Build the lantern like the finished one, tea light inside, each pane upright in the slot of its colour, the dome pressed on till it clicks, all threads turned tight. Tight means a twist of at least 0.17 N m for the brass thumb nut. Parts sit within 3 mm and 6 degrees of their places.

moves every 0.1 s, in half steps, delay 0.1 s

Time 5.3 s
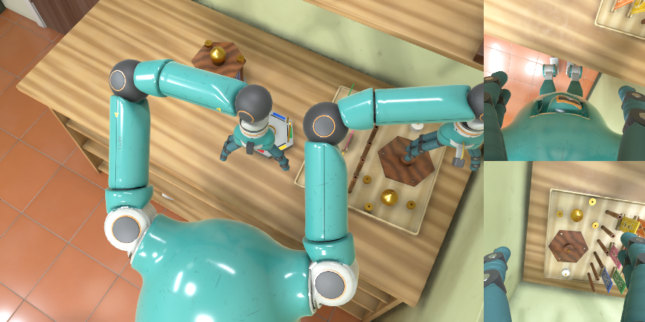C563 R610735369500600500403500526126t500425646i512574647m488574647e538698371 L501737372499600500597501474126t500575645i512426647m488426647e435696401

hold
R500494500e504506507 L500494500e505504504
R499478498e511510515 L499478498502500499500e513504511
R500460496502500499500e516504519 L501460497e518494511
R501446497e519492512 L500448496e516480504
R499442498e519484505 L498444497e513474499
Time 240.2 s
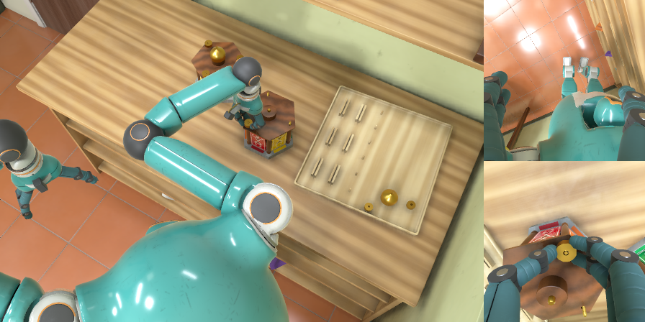C563 R498777423500600500428500569013t500484645i512514645m488515646e438721378 L396719344500600499588501547126t500575645i512426647m488426647e337686305

R498500501500522500500
R498500501500520500500t500520491i500489496
R500500500500514500500
R500502500500510500500
R500500500500500500500
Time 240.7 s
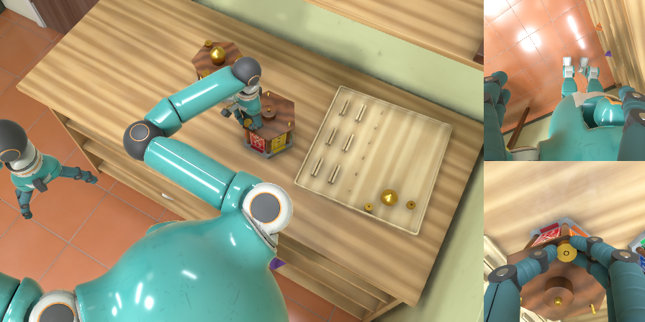C563 R497777423499600500438500579013t500485644i512514646m488516646e438722378 L396719344500600499588501547126t500575645i512426647m488426647e337685305

hold
hold
hold
hold
hold
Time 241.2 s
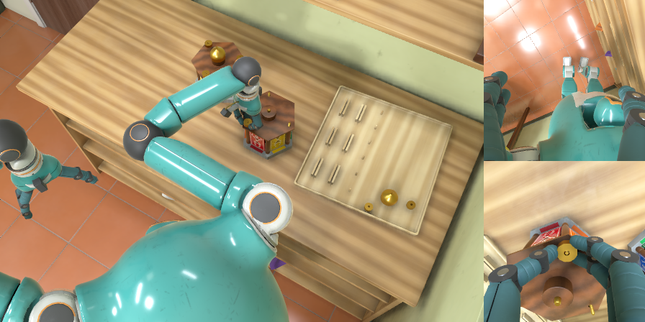C563 R497777423499600500437500577013t500485644i512514646m488516646e438722378 L396719344500600499588501547126t500575645i512426647m488426647e337686305

hold
hold
Rt500510496i500494498m500491497
Rt500499500i500499500m500499500
Rt500498500i500501500m500501500
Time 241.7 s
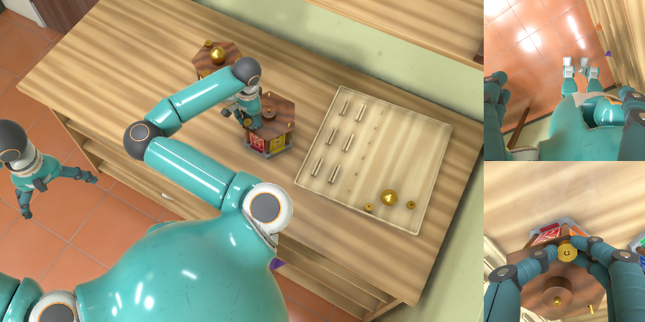C563 R497777423499600500437500577013t500485645i512515646m488516646e438722378 L396719344500600499588501547126t500575645i512426647m488426647e337685305

Rt500497500i500503500m500503500
Rt500497500i500504500m500504500
Rt500495500i500506500m500505500
Rt500495500i500506500m500505500
Rm500505500
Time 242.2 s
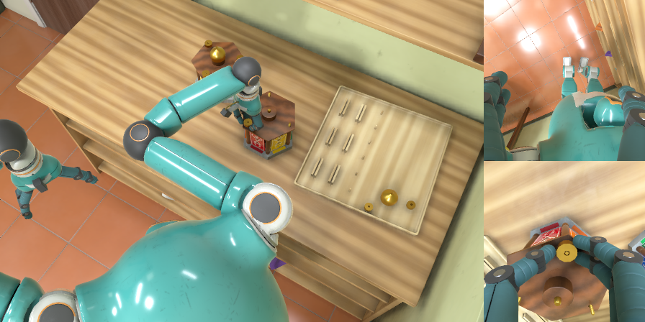C563 R497777423500600500437500578025t500478645i512521646m488521646e438722378 L396719344500600499588501547126t500575645i512426647m488426647e337686305

Rm500504500
Rm500503500
R500488500
R500468500
R505456497m500499500
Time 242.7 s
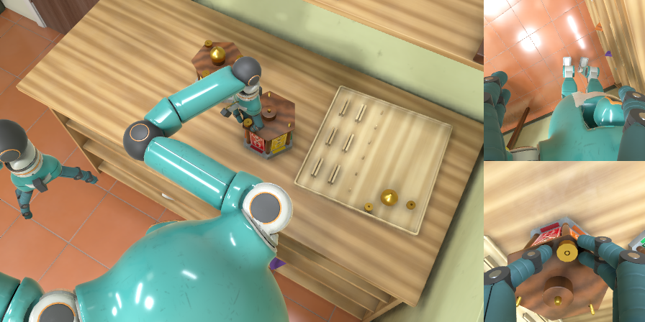C563 R497774423500600500437500578030t500477645i512523646m488525646e438720378 L396719344500600499588501547126t500575645i512426647m488426647e337686305

R515456489500498500500m500498500
R539472475
R568492458500496500500
R591510442500494500500e533486545
R602520434499494498500e548486558
